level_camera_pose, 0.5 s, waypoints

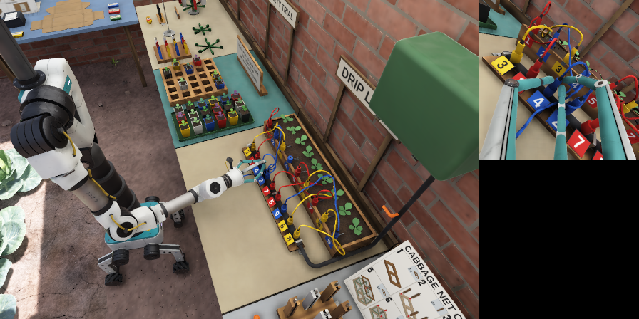R 95 1080 821, 76 23 61, 65 -10 -76, 17, tips 0 -19 198, 14 7 198, -3 9 196. Base. Camera 1156, -1 79 62, 100 1 0
R524770455576523561565490424017t500500500i500500500m500500500 B500500500

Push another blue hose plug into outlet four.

R524770455576524561564491424035t500496500i506504501m480503504
